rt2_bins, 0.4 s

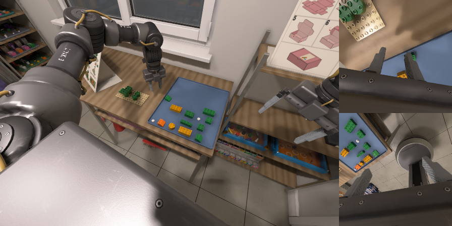R 468 -131 285, -5 21 -98, -32 -93 -18, 110. L 586 408 89, 0 0 -100, 81 -58 0, 41. Camera 114 38 619, 53 31 -79, 51 -86 0

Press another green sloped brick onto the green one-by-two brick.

0 128 128 128 128 128 128 0 143 88 109 128 129 212 159
